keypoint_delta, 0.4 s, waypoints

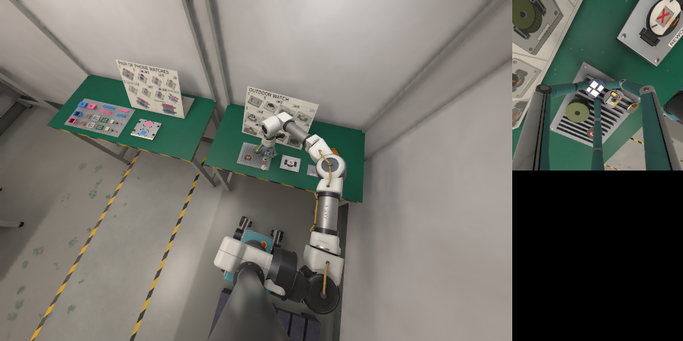R 68 989 500, 0 100 0, -24 0 -97, 37, tips 0 -26 199, 21 12 199, -22 12 199. Camera 1764, 0 93 36, 100 0 0

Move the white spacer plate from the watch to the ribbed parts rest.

R501491499501500506498501497t500499500i501501500m498501500
